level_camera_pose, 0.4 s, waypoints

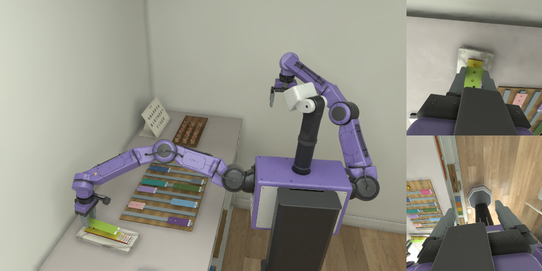R 386 729 1431, 0 100 0, 100 0 -9, 94. L -469 1068 1009, -7 100 2, 32 0 95, 39. Base. Camera 1998, 1 54 84, 100 -1 0
R596682608500600500600500491094 L383767502493600502532500595039 B500500500

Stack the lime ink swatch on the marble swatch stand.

L382768502493600502532500595033
